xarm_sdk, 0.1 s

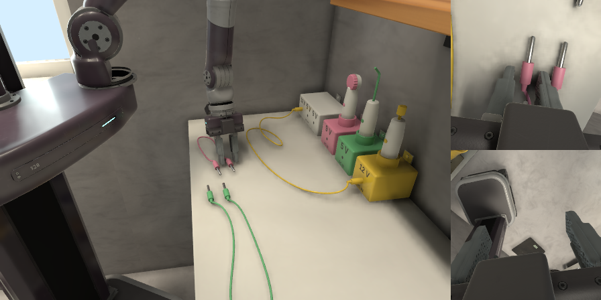R 262 -357 262, 0 0 -100, 0 -100 0, 94. L 304 308 16, 18 -23 -96, -78 -63 0, 28. Base. Camera 584 -338 477, -35 78 -52, 92 38 -4
right.set_servo_cartesian([262.0, -357.0, 261.6, 180.0, 0.1, 0.0])
right.set_gripper_position(850)
left.set_servo_cartesian([303.8, 308.4, 15.8, 179.8, -17.0, -51.1])
left.set_gripper_position(257)
base.move(0.0, 0.0, 0.0)

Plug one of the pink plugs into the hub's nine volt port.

right.set_servo_cartesian([262.0, -357.0, 261.6, 180.0, 0.2, 0.0])
left.set_servo_cartesian([303.7, 308.4, 16.0, 179.9, -17.0, -51.1])
left.set_gripper_position(4)
base.move(-0.1, 0.0, 0.0)
